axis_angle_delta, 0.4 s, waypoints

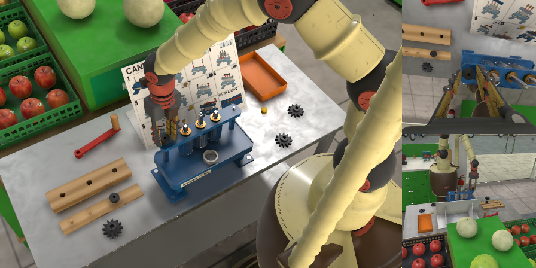R 490 238 225, 0 0 -100, 13 -99 0, 39. Base. Camera -171 591 1233, 48 -36 -80, -56 -83 3

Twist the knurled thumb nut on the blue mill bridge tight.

position: 0.0 0.0 -0.1; rotation: 0.08 -0.02 1.00 4.1; gripper: 2.6
base: 0.0 0.0 0.0
